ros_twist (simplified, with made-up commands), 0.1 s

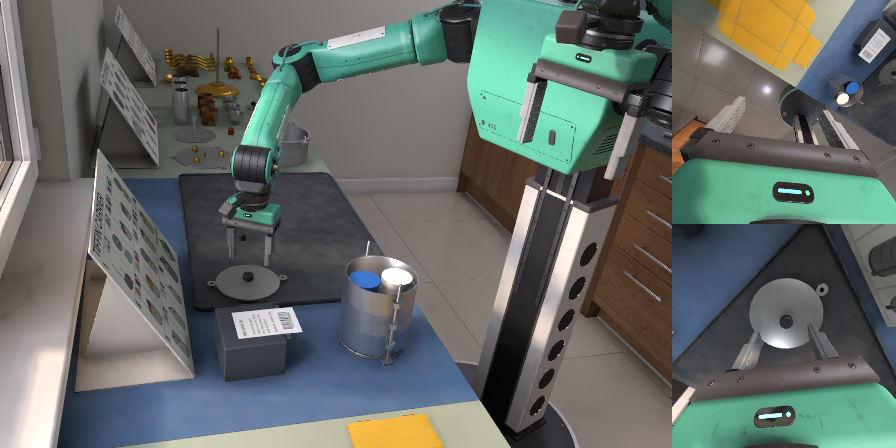R 590 -272 838, -1 1 -100, 63 -77 -1, 68. L 532 331 1286, 0 -1 -100, 0 -100 1, 110. Base. Camera 1168 691 1504, -57 -68 -46, -80 60 10

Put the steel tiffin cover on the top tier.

right_twist: {linear: {x: 0.005, y: -0.004, z: -0.010}, angular: {x: 0.00, y: 0.00, z: 0.00}}
right_gripper: {position: 0.068}
left_twist: {linear: {x: 0.000, y: 0.000, z: 0.000}, angular: {x: 0.00, y: 0.00, z: 0.00}}
left_gripper: {position: 0.110}
cmd_vel: {linear: {x: 0.000, y: 0.000}, angular: {z: 0.00}}
